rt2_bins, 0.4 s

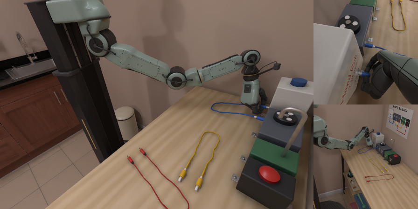R 859 81 38, 61 25 -75, -41 -71 -57, 1, tips 21 42 128, 26 70 130, 8 54 76, -14 51 68. Base. Camera 580 -653 520, -30 77 -56, 95 30 -9

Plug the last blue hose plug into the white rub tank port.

0 134 126 129 128 128 128 255 128 131 126 129 125 126 128 128 128 128 128 128 128 128 128
